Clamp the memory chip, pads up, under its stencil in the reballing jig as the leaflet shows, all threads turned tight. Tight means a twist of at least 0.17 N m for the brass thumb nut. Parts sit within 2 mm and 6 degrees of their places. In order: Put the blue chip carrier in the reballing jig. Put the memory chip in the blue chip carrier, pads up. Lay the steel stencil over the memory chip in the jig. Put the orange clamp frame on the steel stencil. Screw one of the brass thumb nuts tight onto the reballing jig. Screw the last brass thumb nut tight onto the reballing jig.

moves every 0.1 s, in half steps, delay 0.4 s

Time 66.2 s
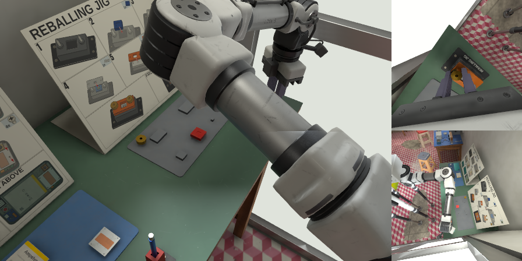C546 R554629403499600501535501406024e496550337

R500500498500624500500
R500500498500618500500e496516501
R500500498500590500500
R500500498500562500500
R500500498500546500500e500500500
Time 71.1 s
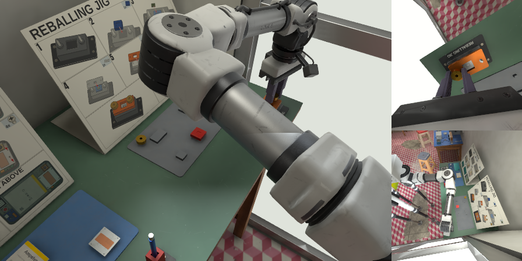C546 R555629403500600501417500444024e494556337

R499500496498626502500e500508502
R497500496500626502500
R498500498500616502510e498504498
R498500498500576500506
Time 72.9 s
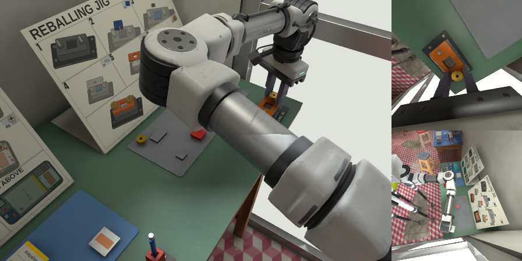C546 R555629402499600501436499577030e494561337

R500500500500376500500e504482499
R500500500500376498500
R500498500502376500500e502482498
R498500500500374500500e504482499
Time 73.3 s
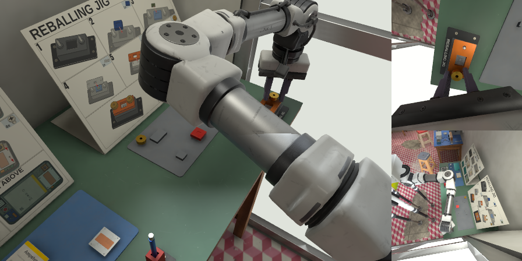C546 R555629402499600501400499499030e494558337

R500500500500376500500
R500500500500376498500e504480497
R500500500500384500488
R500500500500422500500
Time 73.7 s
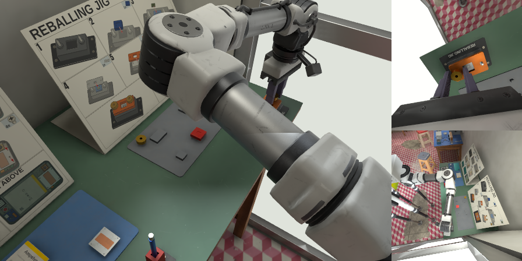C546 R555629402499600501438500422030e495555337

R500500500500474500500
R500500500500542500500
R500500498500594500500e496514501
R502500500500620500500
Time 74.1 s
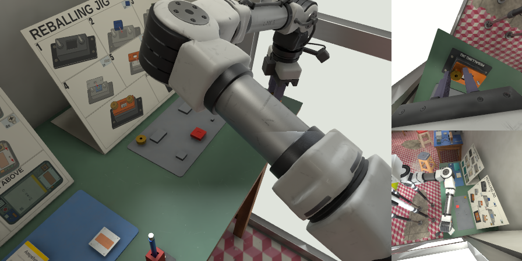C546 R554629402499600501520501402030e496551337

R502500498500626500493e496516501
R502500498500626500504
R502500498500626500500e496512499
R502500498500626500500
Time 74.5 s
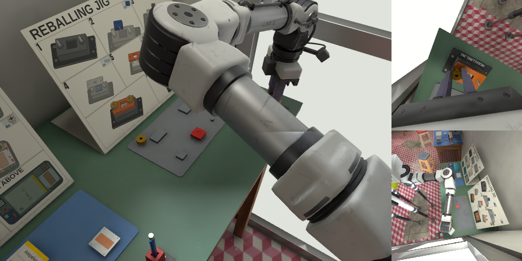C546 R554629403499600501502501400023e495553337

R500500498500626500500e496512499
R499500496500626500500
R499500496500626502500e498510500
R499500496500626502500
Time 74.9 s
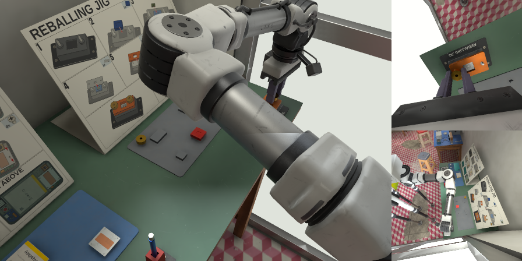C546 R555629403499600501424500435023e494556337

R499500496498626502500e500510502
R499500496498626502500e503506504
R497500496498618502510
R497500496500578502508
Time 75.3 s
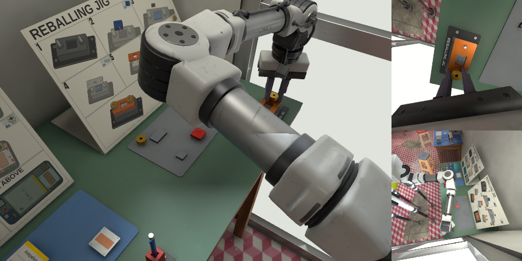C546 R555629403500600501402500519023e494559337

R498500498500526500500
R498500498498460500500e500490498
R498498498500408500500
R500498500500382502500e502486500
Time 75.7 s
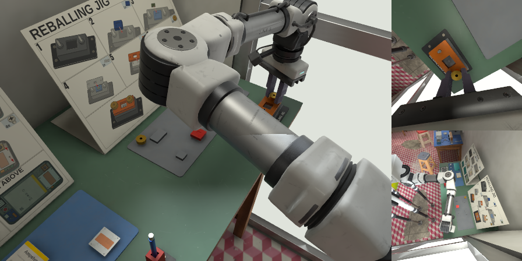C546 R555629403500600501451499587023e494561337

R502500500500376500500e504486501
R502500500500376500500
R500500500500376500500e502488500
R498500500500376500500
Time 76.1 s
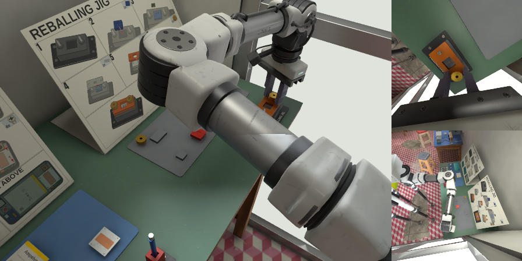C546 R554629402500600501436499577031e493561337

R500500500500376498500e502482498
R500500500500376498500
R500500500500376500500
R500500500500376500500e504482499
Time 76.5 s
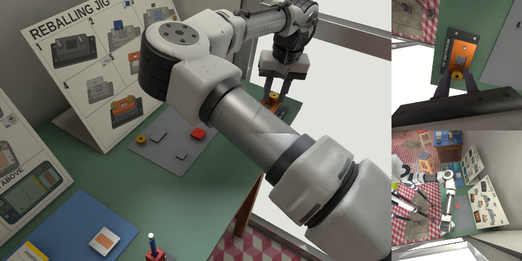C546 R555629402499600501400499499031e494558337

R500500500500376500500
R500498500500376500500e506482501
R500500500500382500487
R500500502502422500500e504486499
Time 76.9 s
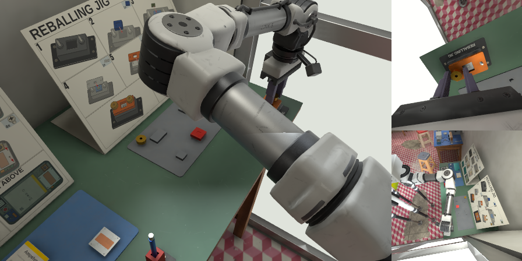C546 R555629402499600501438500421031e495556337

R500500500502468500500
R500500500500494500500
hold
hold
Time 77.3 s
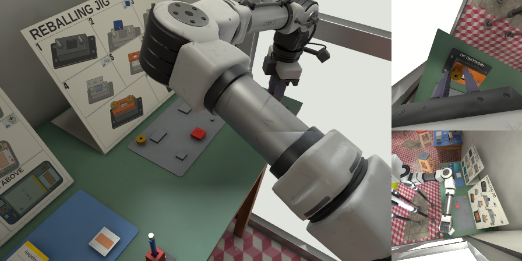C546 R555629402499600500511500401031e496552337

R500500498500500500500
R500500498500500500493
R500500498500500500504
hold
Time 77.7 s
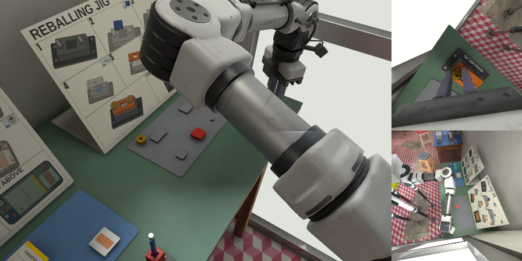C546 R554629403499600501535501406023e496551337

hold
R500500500500550500500
R500500500500600500500e494516499
R500500498500622500500
R500500498500622500500e496516501
R500500498500624500500
R500500498500626500500e496512499
R500500498500624502500
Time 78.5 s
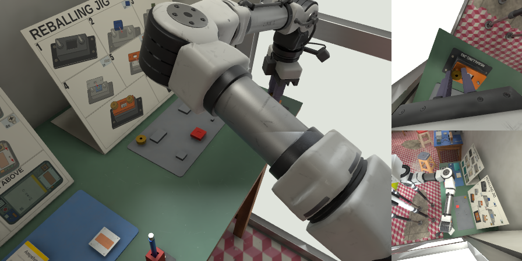C546 R555629403499600501501501400023e495553337

R500500498500624502500e498510500
R500500498498624502500
R500500498498624502500e498510500
R500500498498624502500
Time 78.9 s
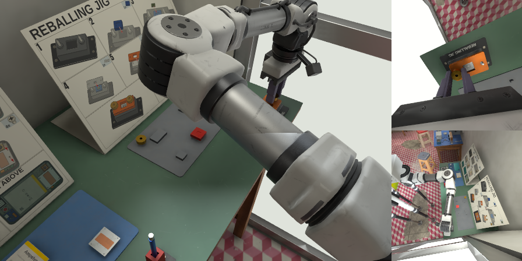C546 R555629403499600501431500428023e494556337

R499500496500626502500e500508502
R497500496500626500500
R498500498500616500510e498506498
R498500498500576502508
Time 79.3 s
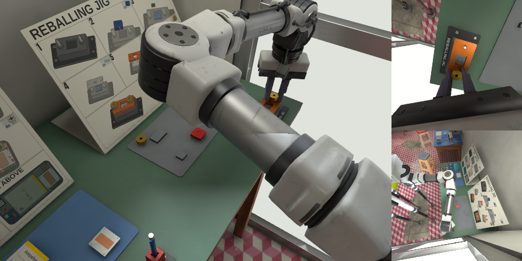C546 R555629403500600501402499519023e494559337

R498500498500524502500
R498500498500458500500
R500500498500406500500e500490498
R500500500500382500500
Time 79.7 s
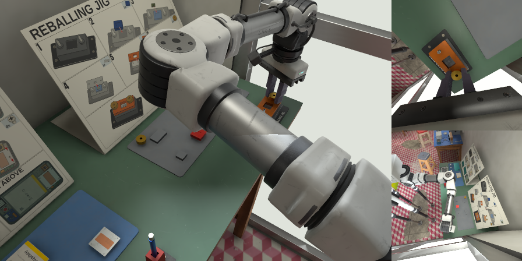C546 R555629403500600501452499588023e493562337

R502500500500376500500e504484501
R500500500500376500500
R500498500500376500500e504486501
R500500500500376498500
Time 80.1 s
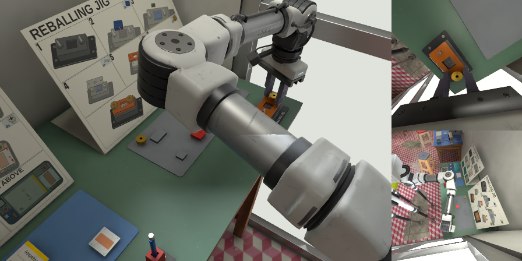C546 R554629402500600501436499577031e493561337

R500500500500374498500e504486501
R500500500500374498500
R500498502500376500500e506480501
R500500500500376500500
